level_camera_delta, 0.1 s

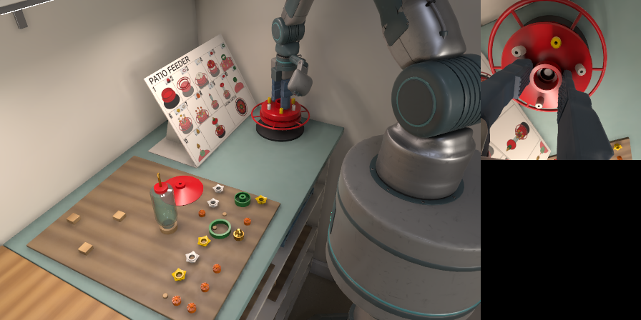R 138 591 1068, 2 100 -1, 43 -1 -90, 41. Base. Camera 694, -1 61 79, 100 1 0

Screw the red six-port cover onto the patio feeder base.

R490501499499555500490 B500500500
